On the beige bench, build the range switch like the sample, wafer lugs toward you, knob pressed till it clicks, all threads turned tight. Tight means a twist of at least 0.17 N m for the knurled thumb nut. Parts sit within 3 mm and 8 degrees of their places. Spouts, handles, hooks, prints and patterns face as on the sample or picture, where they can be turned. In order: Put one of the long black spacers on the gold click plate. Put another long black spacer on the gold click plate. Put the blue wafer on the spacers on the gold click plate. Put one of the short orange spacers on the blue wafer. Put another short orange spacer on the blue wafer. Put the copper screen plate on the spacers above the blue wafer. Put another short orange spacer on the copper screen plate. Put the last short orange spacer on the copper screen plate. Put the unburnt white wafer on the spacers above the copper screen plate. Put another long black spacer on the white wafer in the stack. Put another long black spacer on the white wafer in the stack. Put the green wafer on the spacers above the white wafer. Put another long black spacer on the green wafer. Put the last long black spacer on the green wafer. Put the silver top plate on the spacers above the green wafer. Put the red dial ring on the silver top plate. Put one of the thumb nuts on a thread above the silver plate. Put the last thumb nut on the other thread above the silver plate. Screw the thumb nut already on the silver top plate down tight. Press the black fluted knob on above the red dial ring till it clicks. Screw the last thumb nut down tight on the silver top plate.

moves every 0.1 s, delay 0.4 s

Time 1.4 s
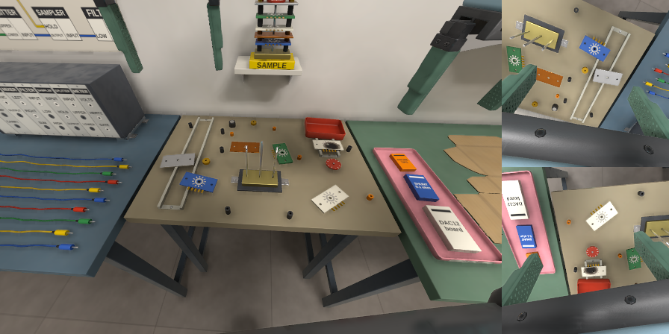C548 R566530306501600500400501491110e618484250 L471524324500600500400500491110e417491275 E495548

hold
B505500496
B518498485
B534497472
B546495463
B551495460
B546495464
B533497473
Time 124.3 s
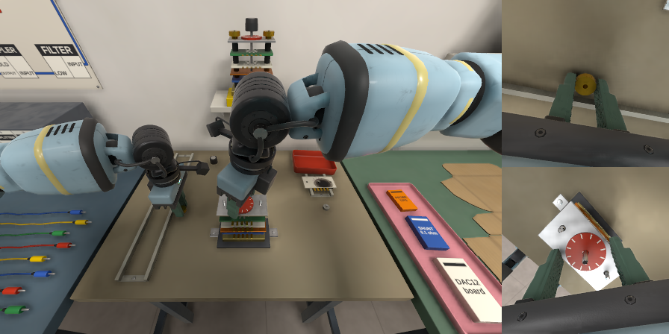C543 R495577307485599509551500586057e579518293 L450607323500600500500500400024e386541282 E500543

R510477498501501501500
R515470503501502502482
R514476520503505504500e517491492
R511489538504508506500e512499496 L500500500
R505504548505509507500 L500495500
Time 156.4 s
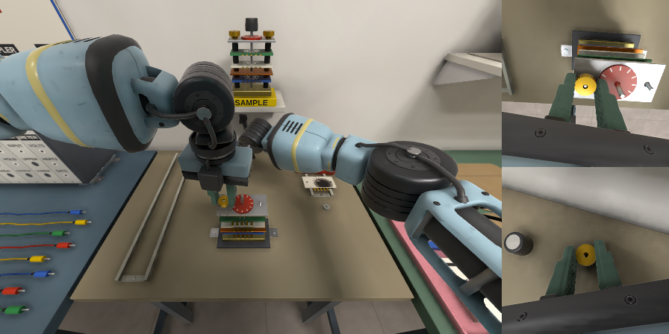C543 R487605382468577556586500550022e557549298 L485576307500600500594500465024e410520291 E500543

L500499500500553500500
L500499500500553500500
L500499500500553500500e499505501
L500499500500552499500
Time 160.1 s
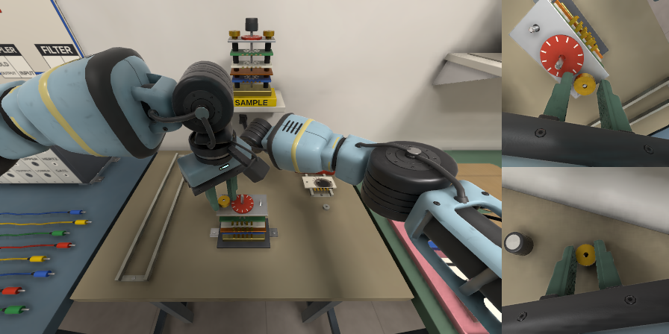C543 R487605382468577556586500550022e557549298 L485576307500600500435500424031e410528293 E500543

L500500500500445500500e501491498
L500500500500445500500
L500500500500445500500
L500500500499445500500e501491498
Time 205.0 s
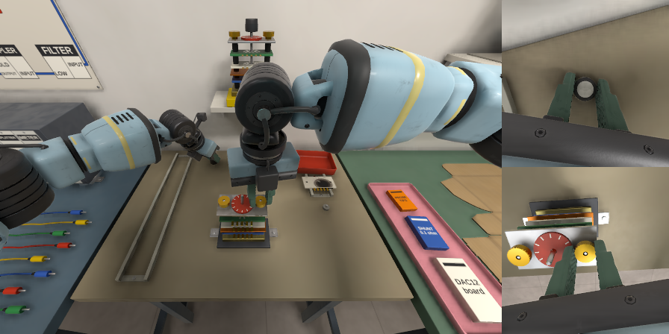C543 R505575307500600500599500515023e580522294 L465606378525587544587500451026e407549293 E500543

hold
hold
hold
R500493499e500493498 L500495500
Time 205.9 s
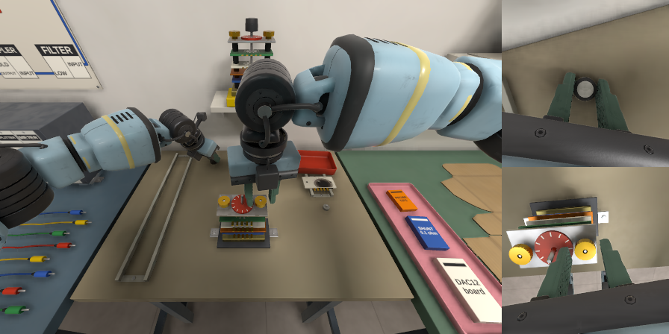C543 R505572307500600500599500514035e580519293 L465604378525587543587500451026e406548292 E500543

R555507516515496503500 L506481456500498500500
R555507517515497503500e556512469 L517477459499497500500e489483493
R554506517515497503500e554513464 L523474460499497500500e496481498
R553506516515496503500e551518460 L523474460499497500500e500482500
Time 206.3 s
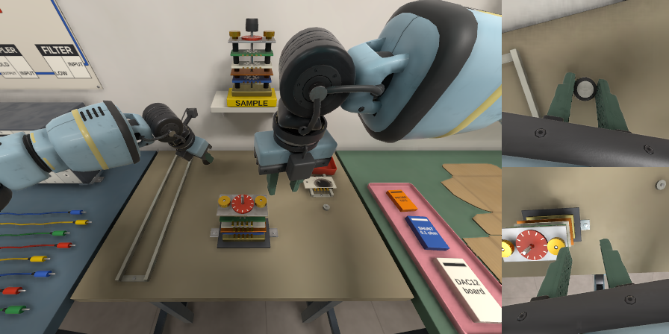C543 R521567310497599516598500518035e598518287 L461597364524586544587500451026e393543286 E500543

R550506514514496503500e545521458 L523475460500497500500
R545505513512497503500e537519459 L523475460500497500500
R533504508508499501500 L523475460499497500500
R521502504 L522475460499497500500
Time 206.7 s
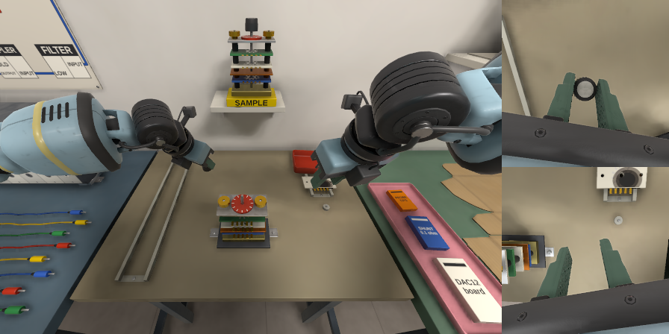C543 R541570316491593535597501523035e616522276 L468588349523586545589500455026e390537284 E500543

R509500502501500500500 L522475461500497500500
R503500501 L522475460500497500500e518477505
L523475460499497500500e522474505
L522476461499497500500
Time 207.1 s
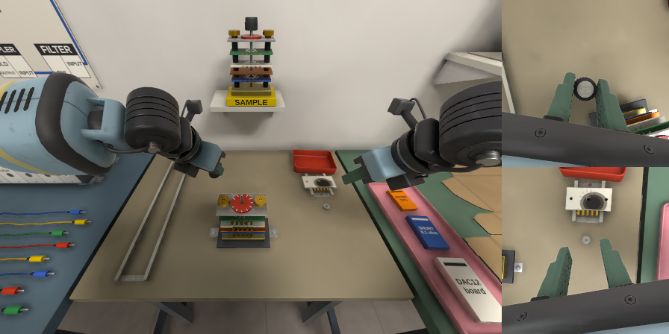C543 R559571320487587548596500526035e633530258 L479575329521586546591500460026e393529285 E500543

L520484464499497501500
L517492469500497500500
L511502481
L504509493
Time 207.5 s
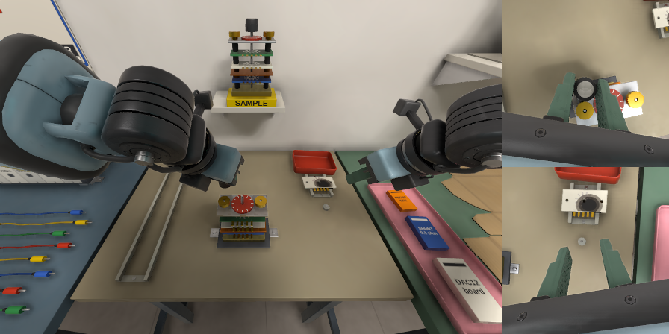C543 R560572321487587548596500526035e634530257 L488565313518586547593500464026e401519287 E500543

L500508499
R500500500 L500503501
hold
L500500500
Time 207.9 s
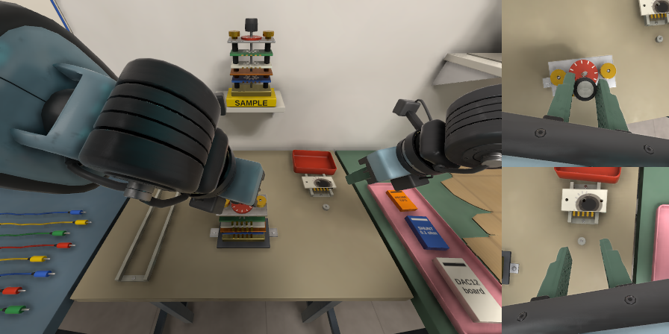C543 R560572321487587548596500526035e633530257 L493565304517586547594500467026e408516289 E500543

L500500501
L502501505
L503502510
L504502512
L504502511
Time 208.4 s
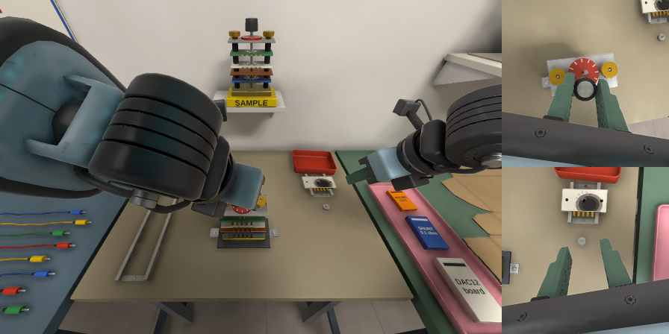C543 R560572321487587548596500526035e634530257 L493565304517586547594500467026e408517289 E500543

L503504507
L501506503
L500508500
L500509499
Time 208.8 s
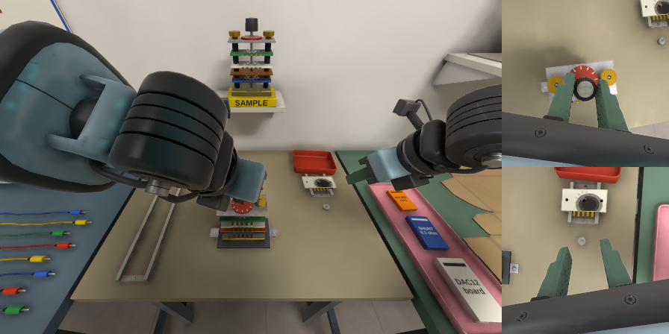C543 R560572321487587548596500526035e634530257 L494566307517587547594500467026e408518290 E500543

L500509500
L500507500e500500500
L500504500
hold
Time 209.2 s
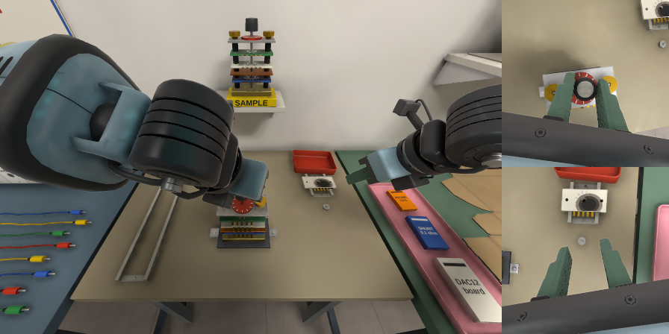C543 R560572321487587548596500526035e634530257 L495568309517586547594500466026e409520291 E500543

hold
L500506500
L500509500
L500512500
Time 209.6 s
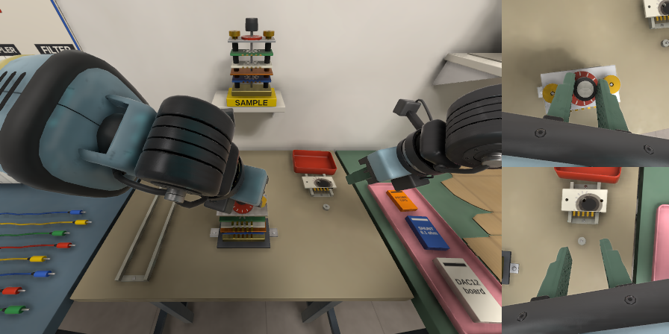C543 R560572321487587548596500526035e634530257 L495571309517586548594500467026e409520291 E500543

L500515500
hold
L500515500
hold
hold
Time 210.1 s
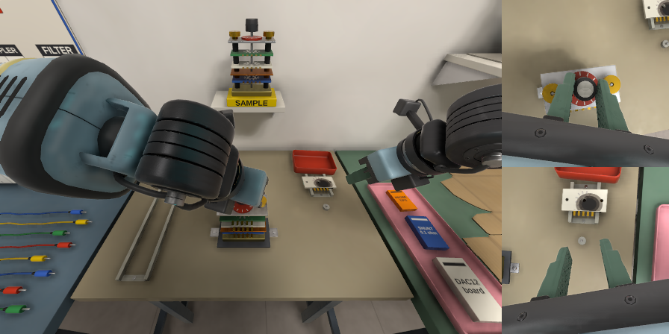C543 R560572321487587548596500526035e634530258 L495571309518585549594500467026e409521291 E500543

L500511500
L500507500
L500504500
L500500500
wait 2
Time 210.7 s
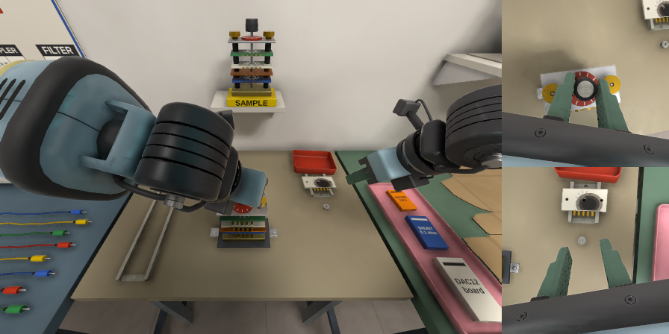C543 R560572321487587548596500526035e634530257 L495571309518585549594500467026e409521291 E500543

L500499500500500500512
hold
R500500500 L500500500
hold
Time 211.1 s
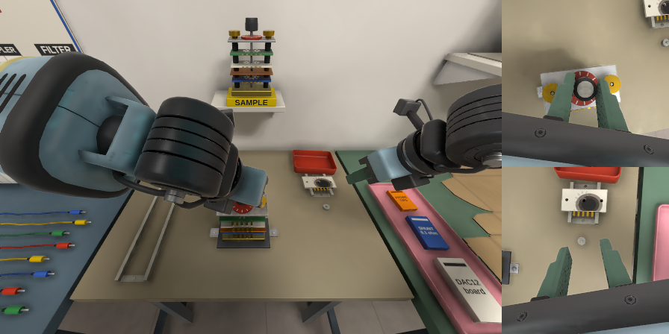C543 R560572321487587548596500526035e634530257 L495571309517586547594499466026e409521291 E500543

L500500500
L499495497
L495489493
L484483490
L472481491500499500500
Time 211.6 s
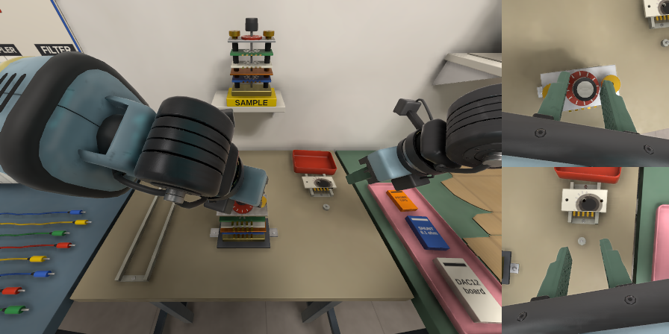C543 R560572321487587548596500526035e634530257 L495571309518586547594499466038e409521291 E500543

L459490500500498500500e460497479
L451501509500498501500
L447507514500498501500
L447509515500498500500
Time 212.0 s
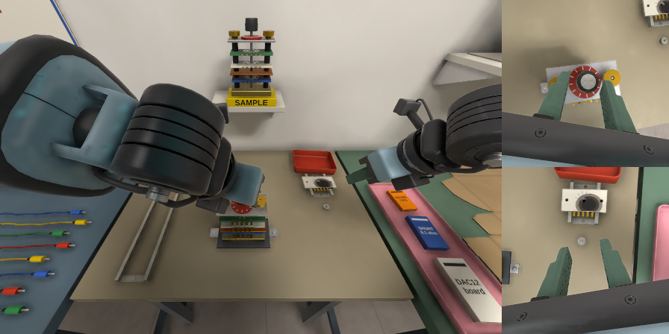C543 R560572321487587548596500526035e633530257 L490565306517586548594499467038e402518287 E500543

L447509515500498500500
L447508515499498501500e460515463
L447508515499497501500e465513462
L448508515500497500500e470514462
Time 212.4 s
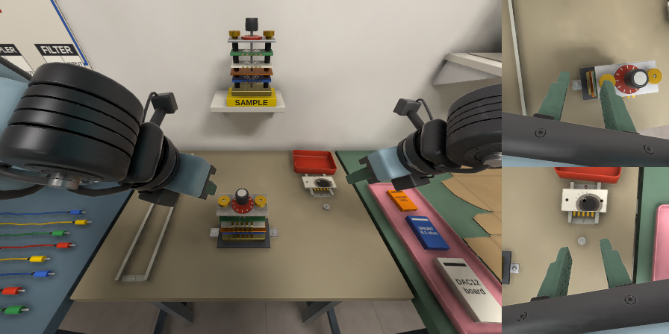C543 R560571321487587548596500526035e634530257 L470566309516586548595500469038e382523275 E500543

L451509514e476514465
L456507512500498501500
L468504508
L480501504
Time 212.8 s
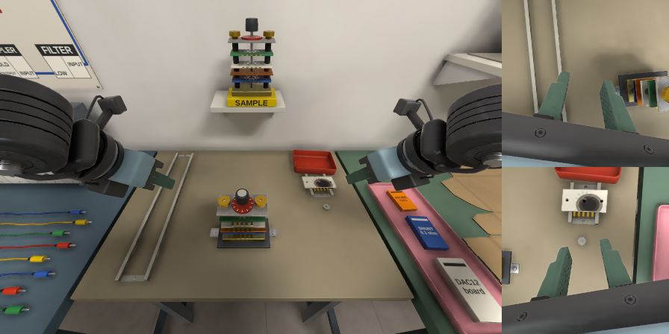C543 R560572321487587548596500526035e634530257 L450569315514587548596500472038e370529263 E500543

L491500501
hold
hold
hold
